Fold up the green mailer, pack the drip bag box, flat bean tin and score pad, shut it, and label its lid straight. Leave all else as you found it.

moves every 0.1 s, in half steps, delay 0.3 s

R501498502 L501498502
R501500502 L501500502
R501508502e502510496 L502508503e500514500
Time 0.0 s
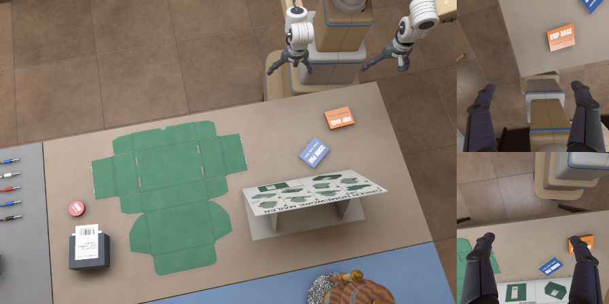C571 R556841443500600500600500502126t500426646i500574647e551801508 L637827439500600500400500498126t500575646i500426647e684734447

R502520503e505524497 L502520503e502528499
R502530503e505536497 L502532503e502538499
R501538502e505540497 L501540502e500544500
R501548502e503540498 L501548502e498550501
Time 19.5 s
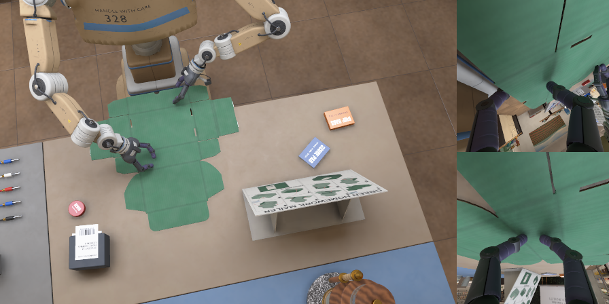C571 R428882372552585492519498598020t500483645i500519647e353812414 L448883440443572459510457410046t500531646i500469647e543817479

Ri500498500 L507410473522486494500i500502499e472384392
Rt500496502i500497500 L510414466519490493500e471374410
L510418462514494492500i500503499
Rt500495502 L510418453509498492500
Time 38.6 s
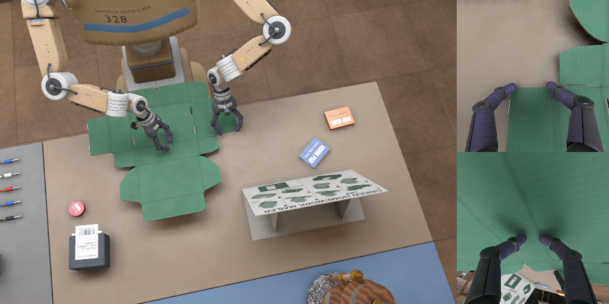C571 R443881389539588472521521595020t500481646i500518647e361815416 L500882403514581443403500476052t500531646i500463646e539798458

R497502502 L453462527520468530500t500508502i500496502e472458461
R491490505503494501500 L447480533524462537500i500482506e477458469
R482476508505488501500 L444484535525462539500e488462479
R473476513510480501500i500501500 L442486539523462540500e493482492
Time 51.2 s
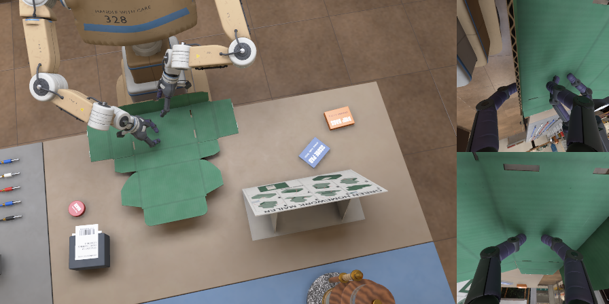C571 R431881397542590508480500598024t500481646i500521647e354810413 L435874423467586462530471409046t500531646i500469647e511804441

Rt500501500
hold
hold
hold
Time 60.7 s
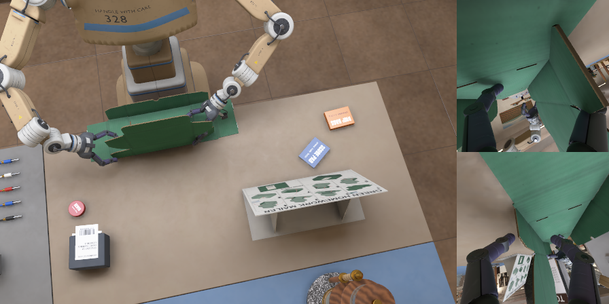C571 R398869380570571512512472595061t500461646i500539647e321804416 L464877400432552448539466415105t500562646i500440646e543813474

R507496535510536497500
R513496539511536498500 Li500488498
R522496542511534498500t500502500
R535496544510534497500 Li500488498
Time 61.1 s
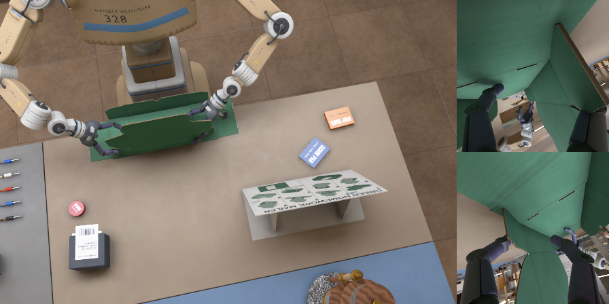C571 R399868387571570497536466587062t500460646i500539647e311810425 L464877400432552448539466415103t500560646i500441647e543813474

R555494542510536497500t500503500
R570494536511534496500e542534492 Lt500499500
R580496518511532496500t500503500e561534481 Lt500500499i500487498
R580496495510530494500t500503500
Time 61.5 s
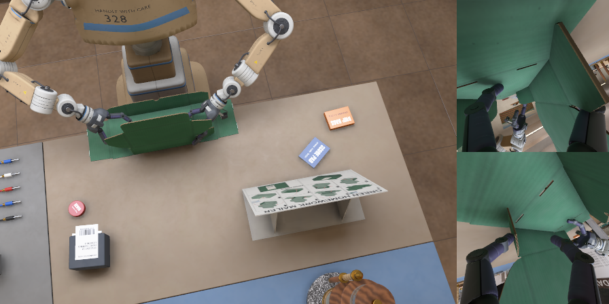C571 R405868396570570483557460571062t500460646i500539647e307815432 L464877400433552448539465415103t500560646i500440647e543813474

R570494478510530494500 Li500487497
R554494469510528494500
R532494475506520494500 Lt500500501
R510496489 Lt500499501
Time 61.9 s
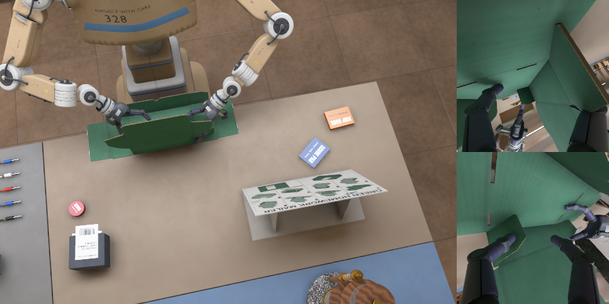C571 R422867397567569473571452552060t500462646i500539647e319822429 L464877400432552448539466415104t500561645i500440647e543813474

R480500514495490503500
R455502533490474506500
R430502534488466507500t500499500 Lt500498501
R412500524487464505500
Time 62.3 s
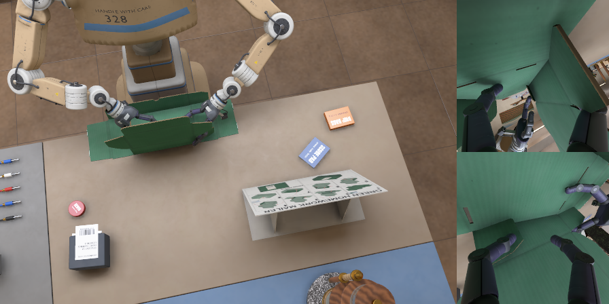C571 R428867393565569468575448542059t500463646i500539647e327825427 L464877400432552448539465415106t500562646i500440646e543813474

R401496516482460506500
R400490514477456504500t500499500
R402482522471452503500t500499500
R405476532466448501500 Lt500497500
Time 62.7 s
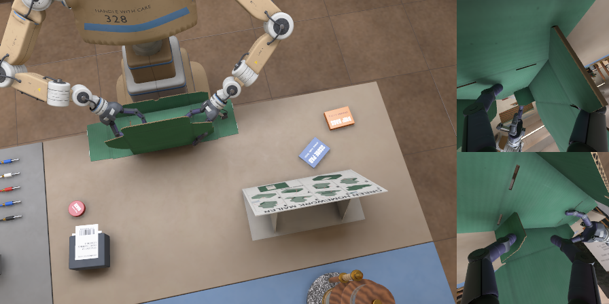C571 R412867399568570478564458564059t500463646i500539647e314820431 L464877400433552448539465415106t500562646i500439646e543813474

R421478539462444502500 Li500488498
R447482540460444503500
R474488538460446503500
R492494537462446502500
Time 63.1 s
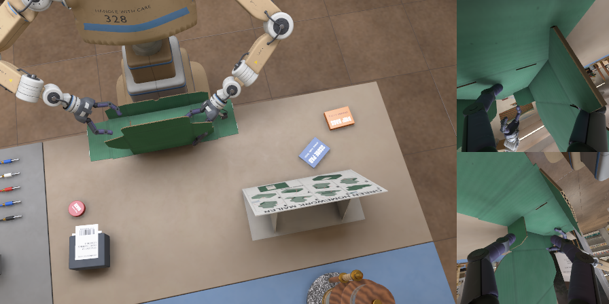C571 R392863405573567487537477590060t500462646i500538647e295808440 L464877400433552448539465415105t500561646i500439646e543813474

R503502533462446502500 Li500487498
R511508526460446503500
R516518516460446503500 Lt500499501
R519524510460446503500
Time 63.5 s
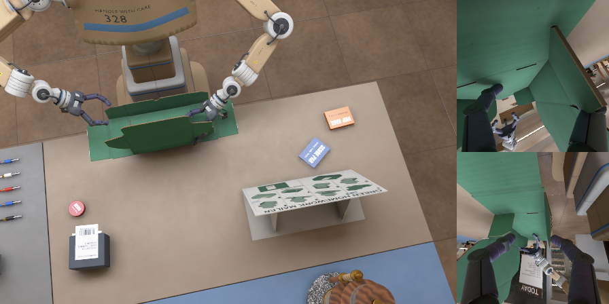C571 R387862413575566498497507600060t500462646i500538647e289802444 L464877400433552448539465415104t500560646i500440646e543813474

R519522501463450501500
R518514492465454500500
R515504478473460497500 Lt500499500
R514494464479466496500
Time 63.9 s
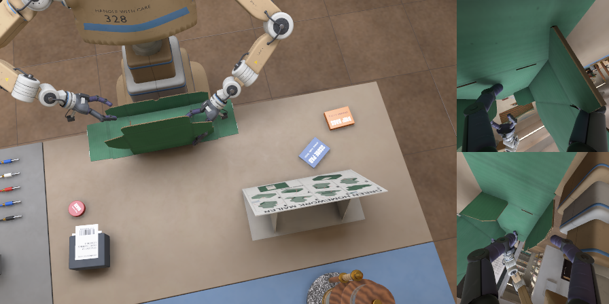C571 R390866416573568507459535585060t500462646i500538647e293805440 L464877400433552448539465415105t500561646i500439647e543813474

R525488455481468495500
R539486452479468496500i500499500
R557486462479470496500
R572488477480472498500i500496500
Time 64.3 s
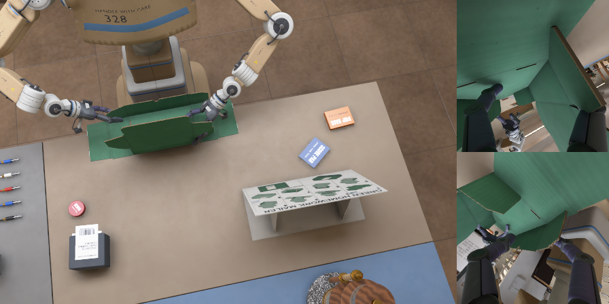C571 R394867410572568515439550561061t500462646i500539647e300808433 L464877400433552448539465415105t500561646i500440647e543813474

R582492501483472498500i500495499
R578494522483472498500
R561496534488470495500i500495499
R541498539494468494500i500496500
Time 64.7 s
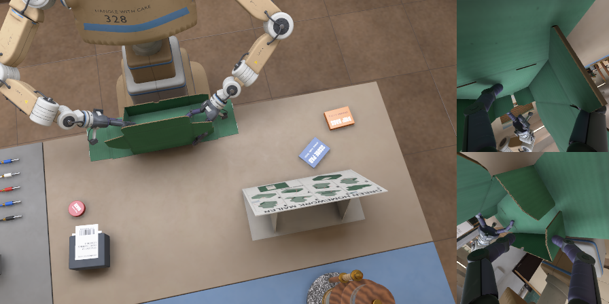C571 R407865403569569522429559538062t500462646i500541647e314808422 L464877400433552448539465415105t500561646i500440647e543813474

R528500537498464492500
R519500533501466490500
R511498523502476492500i500499500
R503498512i500500501 Lt500498500
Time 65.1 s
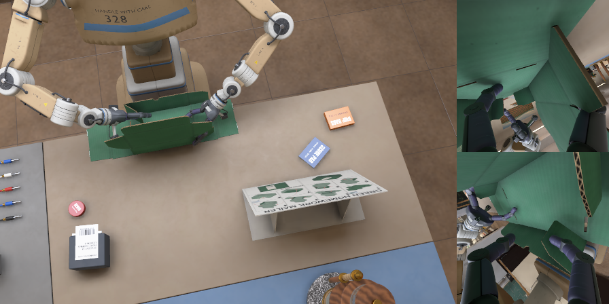C571 R420864411565569533425564516058t500462646i500536646e327808416 L464877400433552448539465415105t500561646i500440647e543813474

R493498495501510502500i500501500
R484498481499524505500
R480496474498530508500i500502500
R477496472501532509500 L497520506
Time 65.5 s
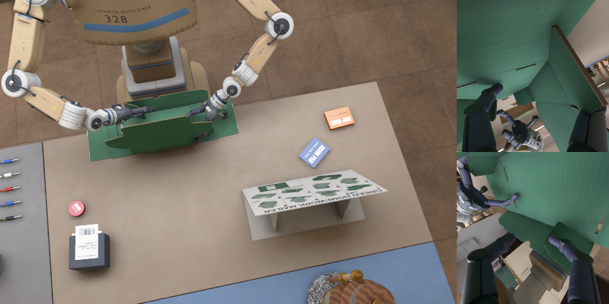C571 R422865415563565542426567506057t500462646i500535647e333807414 L464877400432552448539465415105t500561646i500439647e543813474

R463498468504532507500i500502500
R448500466507530505500i500502500
R429500474513528502500 Lt500500501
R425500486514526501500
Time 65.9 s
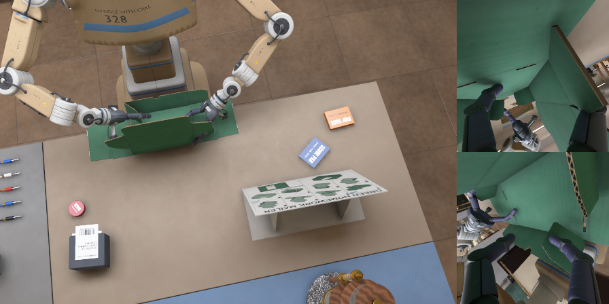C571 R418864408566569528425562523058t500462646i500537646e326808416 L464877400432552448539465415104t500560646i500440647e543813474

R449500495509516499500
hold
Lt500498500
hold
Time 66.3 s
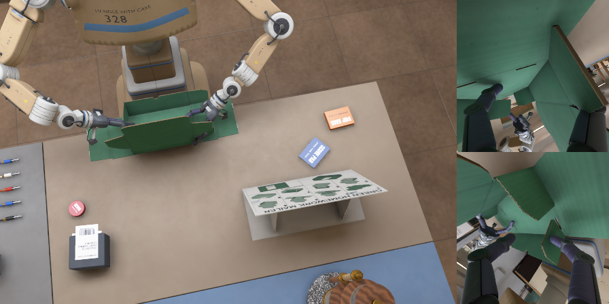C571 R403865403570569520431558543060t500462646i500538646e314808422 L464877400433552448539465415106t500562646i500439647e543813474

hold
hold
R495500519508512502500
R491502540515524503500
R490502562515526503500e458506539
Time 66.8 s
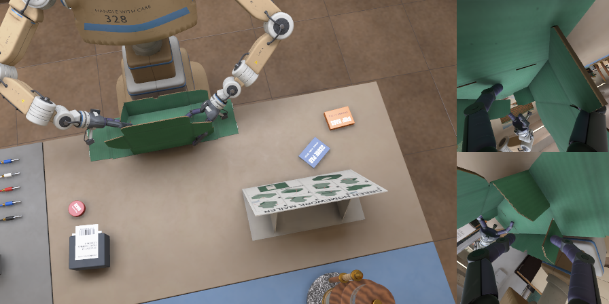C571 R403865403570568520431558543060t500462646i500538646e312808423 L464877400432552448539465415105t500561646i500439647e543813474

R493500576513520502500 Li500487497
R511498579507512500500
R529498569 Lt500498500
R538498529
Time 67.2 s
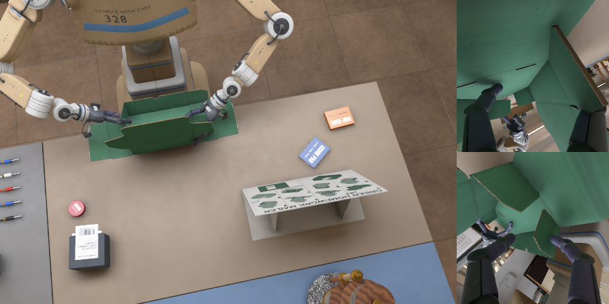C571 R401866410571568516437553557060t500462646i500538646e306809428 L464877400433552448539465415105t500561646i500439647e543813474

R537500492500498500500
R524500470
R514498464
R506496475i500499500
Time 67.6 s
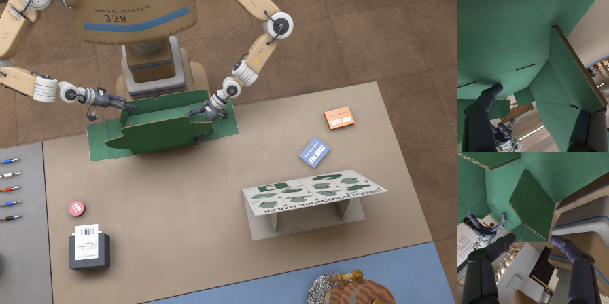C571 R406865423572568514440551562060t500462646i500538646e305812431 L464877400433552448539465415105t500561646i500439646e543813474

R496496493 Lt500500501
R461498504i500498500 Li500488498
R428500507501504497500
R411500499505516493500
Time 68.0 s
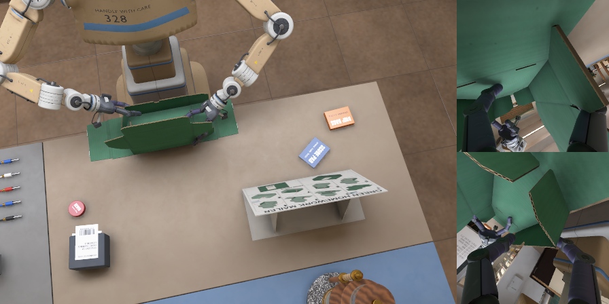C571 R410866417572568515439550561061t500462646i500539646e310813427 L464877400432552448539465415105t500560646i500439646e543813474

R412500484511530487500 Lt500498500
R418502478517544481500
R429504481518552476500
R438512490520554475500 Lt500498500
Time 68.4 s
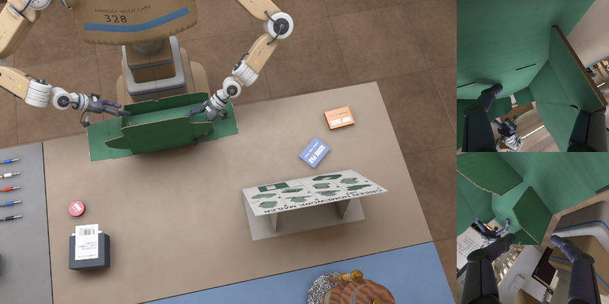C571 R398866417574567512444551565060t500462646i500538646e299809435 L464877400433552448539465415106t500562646i500439646e543813474

R447520501520556475500
R458532515518556476500
R464540530518558476500
R470548540520558475500
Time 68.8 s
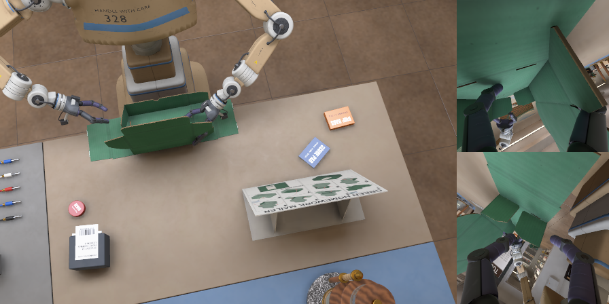C571 R383867412584554492478547586059t500462646i500538646e286802451 L464877400433552448539465415105t500561646i500440647e543813474

R479552547520556475500
R484554549518556476500
R489554545518556476500 Lt500499501
R501550530517554478500e540578560
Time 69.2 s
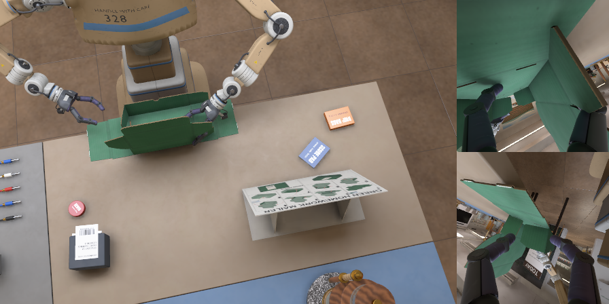C571 R375875417583542464522533592059t500462646i500538646e283803462 L464877400433552448539465415104t500560646i500440647e543813474

R515546514517552478500
R527540496514548480500
R532534479513542486500
R525516460506524494500
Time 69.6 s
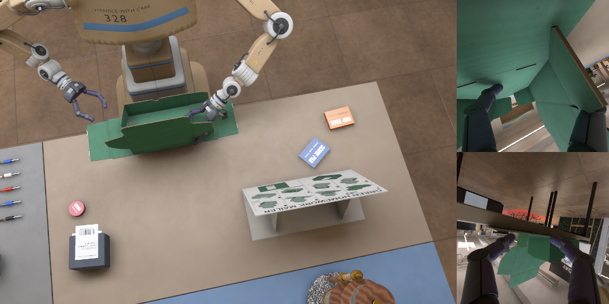C571 R372886424571535439561514578059t500462646i500538646e288817475 L464877400433552448539465415105t500561646i500440647e543813474

R515496450498504504500
R501474467486490520500
R494454485478484529500
R499456475478486526500
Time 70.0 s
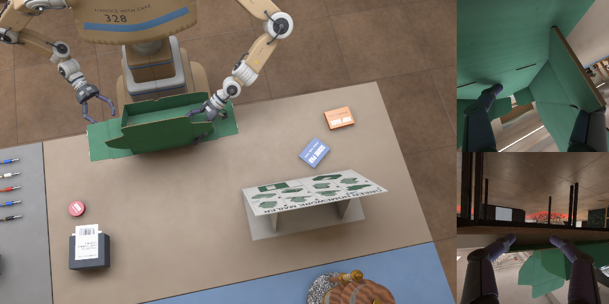C571 R376892419555534424581502559059t500462646i500538646e299831482 L464877400433552448539465415105t500561646i500439647e543813474

R506462455484488521500
R509458464487484517500
R511448487485478518500 Lt500499500
R512446493482472520500
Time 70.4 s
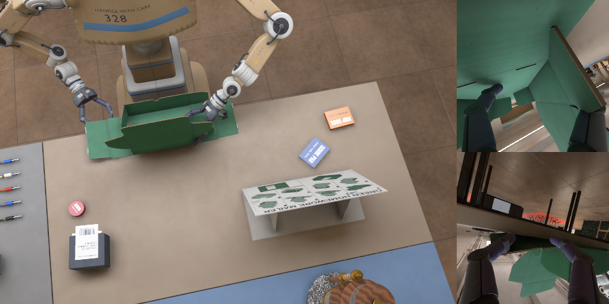C571 R377885413556534424573522564059t500462646i500538646e296828477 L464877400433552448539465415105t500561646i500439647e543813474

R516448488477466520500
R524452486473462518500 Lt500498500
R530454485472460519500i500499500
R535458484471462517500
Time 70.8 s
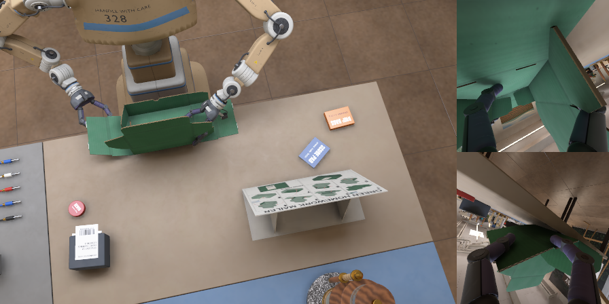C571 R379876407562534430558540571060t500462646i500539647e291821470 L464877400433552448539465415105t500561646i500439647e543813474

R540462486470462515500i500498500
R547468484465460516500
R552476481461460516500
R554486478451462519500i500498500
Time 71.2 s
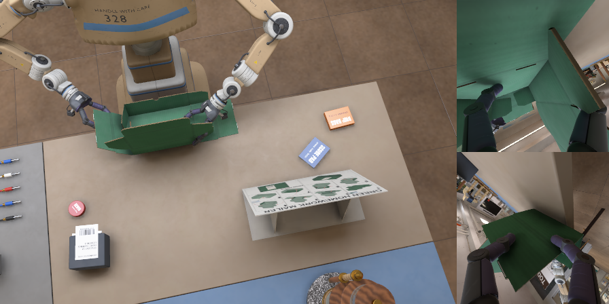C571 R387866404577530444527564572061t500462646i500539647e289815460 L464877400433552448539466415105t500561646i500439647e543813474

R553492476443466526500i500498500
R543492482448476542500
R533492490456488556500
R527494491461492560500
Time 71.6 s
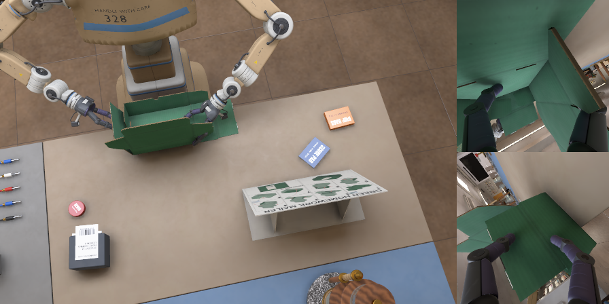C571 R397862400587526457501584554060t500462646i500538646e292816454 L464877400433552448539466415105t500561646i500439647e543813474

R524498490464490558500i500501500
R523502491469484555500e538498446
R524506490471480554500e546494436 Lt500499501
R523510489476476554500t500499500
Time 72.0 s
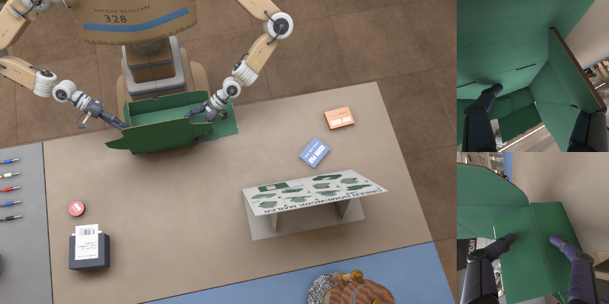C571 R405861397580543457463590521058t500462646i500537646e297817446 L464877400433552448539466415105t500561646i500439647e543813474

R522514490482476552500 Li500488498
R515520494490480547500
R510522497498486540500
R503516498502492527500 Lt500498500
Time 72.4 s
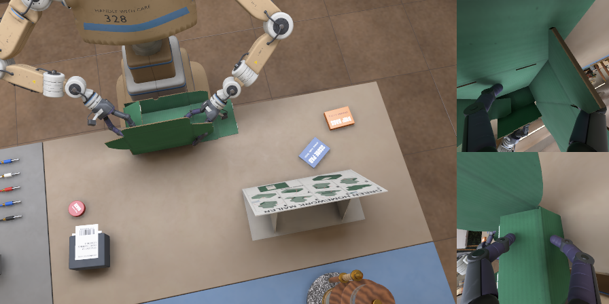C571 R410863394563564456426567491060t500461646i500538646e310816430 L464877400433552448539466415106t500562646i500439647e543813474

R500508500
Li500489497
Rt500502500
R499506503502502503500t500505500i500495500
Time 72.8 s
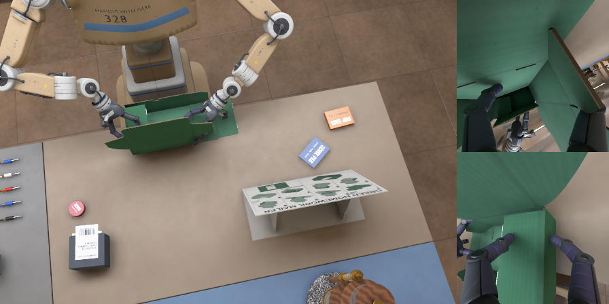C571 R411866393552575459415549481061t500460646i500538646e318813423 L464877400432552448539465415106t500561646i500439647e543813474

R500512504497504515500 Li500489498
R503518505494504529500
R503522505491502536500t500505500i500495500
R502524503490502538500t500501500i500495500e609482460
